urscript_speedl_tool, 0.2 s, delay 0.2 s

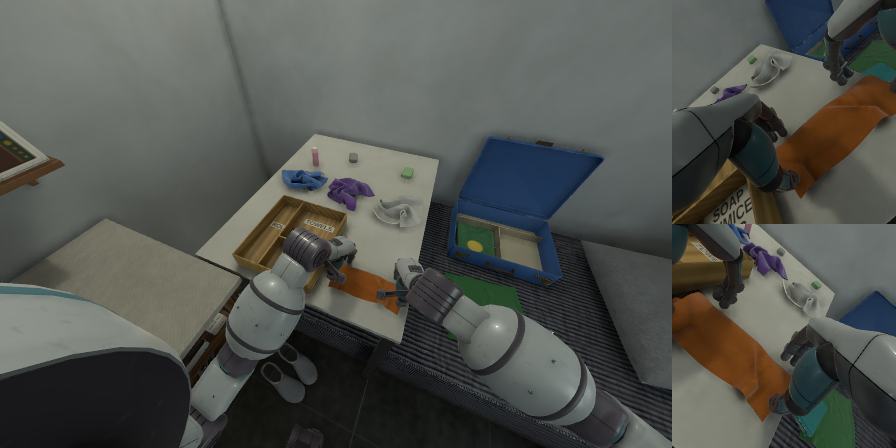R 197 650 305, 1 100 0, 18 0 98, 65, tips 22 16 153, 30 101 154, 6 101 155. L 16 649 379, 0 100 -1, -57 0 -82, 65, tips 21 -16 153, 30 -101 154, 6 -101 154. Base. Head 22 49. Camera 689, 0 75 66, 100 0 0

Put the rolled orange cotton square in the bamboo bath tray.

speedl(in_tool([-0.001, 0.000, 0.033, 0.00, 0.00, 0.00]), a=5) # right
rq_move(116) # right
set_thumb([0.000, 0.000, 0.000]) # right
set_index([0.000, 0.000, 0.000]) # right
set_middle([0.000, 0.000, 0.000]) # right
speedl(in_tool([0.000, -0.001, 0.038, 0.00, 0.00, 0.00]), a=5) # left
rq_move(115) # left
set_thumb([0.000, 0.000, 0.000]) # left
set_index([0.000, 0.000, 0.000]) # left
set_middle([0.000, 0.000, 0.000]) # left
set_base([0.000, 0.000, 0.00])
set_head([0.00, 0.00])
